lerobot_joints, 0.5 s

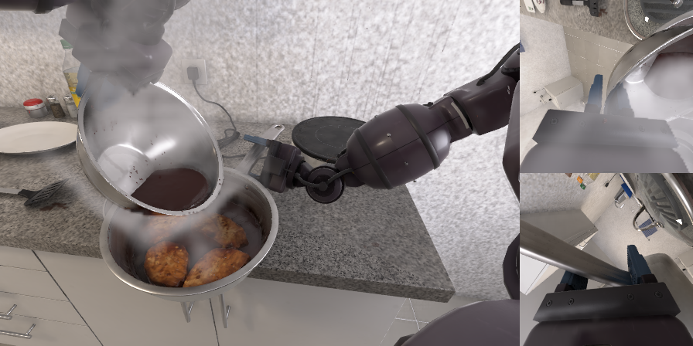R joints 68 92 -93 122 -72 -47 -81, 599 -326 1040, 89 45 7, -21 54 -82, 62. L joints 132 24 -91 86 -89 100 -146, 588 -97 1227, 48 41 -78, -60 -49 -63, 15. Torso joints 218. Camera 189 -53 1345, 65 -49 -58, -60 -80 0
{"right_j1.pos": 68.3, "right_j2.pos": 91.6, "right_j3.pos": -93.5, "right_j4.pos": 121.8, "right_j5.pos": -71.9, "right_j6.pos": -46.8, "right_j7.pos": -80.8, "right_grip.pos": 66, "left_j1.pos": 131.9, "left_j2.pos": 23.5, "left_j3.pos": -91.1, "left_j4.pos": 86.0, "left_j5.pos": -88.8, "left_j6.pos": 100.1, "left_j7.pos": -146.5, "left_grip.pos": 16, "t1.pos": 218.3}

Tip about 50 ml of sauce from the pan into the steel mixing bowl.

{"right_j1.pos": 68.1, "right_j2.pos": 91.8, "right_j3.pos": -93.1, "right_j4.pos": 122.2, "right_j5.pos": -70.8, "right_j6.pos": -46.8, "right_j7.pos": -76.8, "right_grip.pos": 56, "left_j1.pos": 132.6, "left_j2.pos": 22.9, "left_j3.pos": -91.4, "left_j4.pos": 86.6, "left_j5.pos": -89.3, "left_j6.pos": 100.8, "left_j7.pos": -145.5, "left_grip.pos": 0, "t1.pos": 219.2}
